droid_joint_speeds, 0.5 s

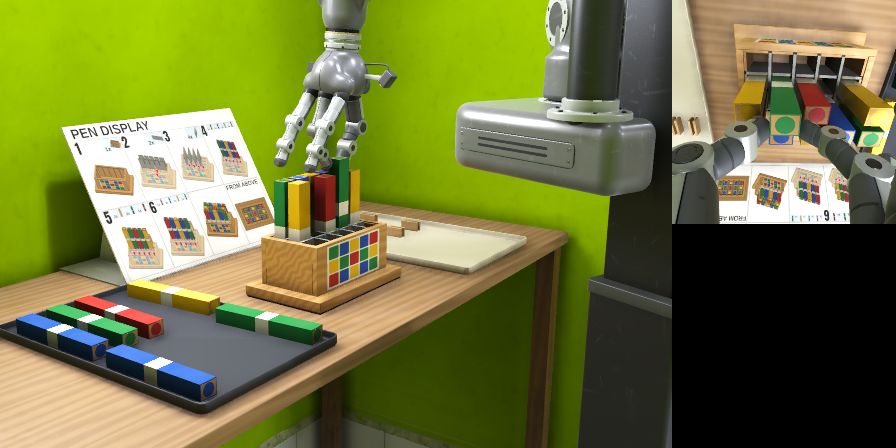R joints 25 27 47 124 -40 43 -80, 484 137 222, 4 6 -100, -36 93 4, 24, tips 0 -24 176, 30 106 171, 0 22 178, -30 106 171. Torso joints 837. Base. Camera -644 863 433, 82 -53 -24, -54 -84 0

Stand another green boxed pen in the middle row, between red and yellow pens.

[0.00, 0.01, -0.01, 0.00, -0.01, 0.00, 0.00, 0.79, 0.000, -0.018, 0.004, 0.000, 0.000, 0.000, 0.000, 0.022, 0.004, 0.000, 0.000, 0.000, 0.000, 0.000, 0.000, 0.000]
